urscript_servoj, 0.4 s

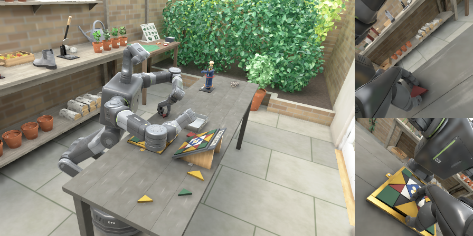R joints 101 42 -95 110 134 -89 -95, 320 -130 34, -12 4 -99, -94 32 13, 36, tips 16 19 124, 24 70 125, 6 71 125, -10 43 56, -22 42 51. L joints 101 47 -97 129 120 -104 -118, 265 206 15, 0 0 -100, 92 -39 -1, 25, tips 15 -25 124, 24 -65 126, 7 -65 126, -10 -40 66, -22 -39 59. Torso joints 183. Base. Camera 452 -1288 823, -5 87 -48, 99 10 7
servoj([1.7566, 0.7372, -1.6595, 1.9219, 2.3313, -1.5574, -1.6659]) # right
rq_move(159) # right
set_thumb([0.016, 0.019, 0.124]) # right
set_index([0.024, 0.070, 0.125]) # right
set_middle([0.006, 0.071, 0.125]) # right
set_ring([-0.010, 0.043, 0.056]) # right
set_little([-0.022, 0.042, 0.051]) # right
servoj([1.7595, 0.8134, -1.6864, 2.2535, 2.0895, -1.8099, -2.0533]) # left
rq_move(188) # left
set_thumb([0.015, -0.025, 0.124]) # left
set_index([0.024, -0.065, 0.126]) # left
set_middle([0.007, -0.065, 0.126]) # left
set_ring([-0.010, -0.040, 0.066]) # left
set_little([-0.022, -0.039, 0.059]) # left
set_torso([0.183])
set_base([0.000, 0.000, 0.0000])

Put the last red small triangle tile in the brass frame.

servoj([1.7572, 0.7368, -1.6589, 1.9212, 2.3322, -1.5582, -1.6657]) # right
rq_move(197) # right
set_thumb([0.017, 0.034, 0.121]) # right
set_index([0.023, 0.062, 0.123]) # right
set_middle([0.006, 0.064, 0.123]) # right
servoj([1.7579, 0.8138, -1.6871, 2.2523, 2.0838, -1.8081, -2.0562]) # left
rq_move(234) # left
set_thumb([0.016, -0.038, 0.122]) # left
set_index([0.022, -0.056, 0.124]) # left
set_middle([0.006, -0.059, 0.124]) # left
set_ring([-0.010, -0.040, 0.063]) # left
set_little([-0.021, -0.039, 0.056]) # left
set_base([0.000, 0.000, 0.0001])
